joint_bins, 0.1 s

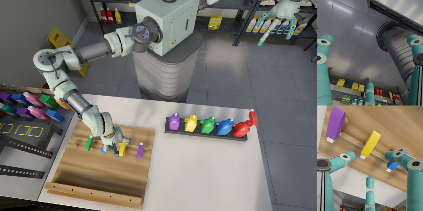R joints 61 109 -80 112 -111 83 -57, 229 -581 129, 0 2 -100, -81 -59 -1, 65, tips 0 -41 147, 35 20 147, -35 20 146. L joints 126 39 -99 97 -104 125 -74, 451 199 416, 0 0 -100, 0 -100 0, 142, tips 0 82 147, 71 -41 147, -71 -41 147. Torso joints 456. Base. Camera 526 -591 879, -34 34 -88, 72 69 -1

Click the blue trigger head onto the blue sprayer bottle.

128 131 122 120 134 122 117 117 128 128 128 128 128 128 128 128 128 128 128 128 128 128 128 128 255 128 128 128 128 128 128 128 128 128 128 128 128 128
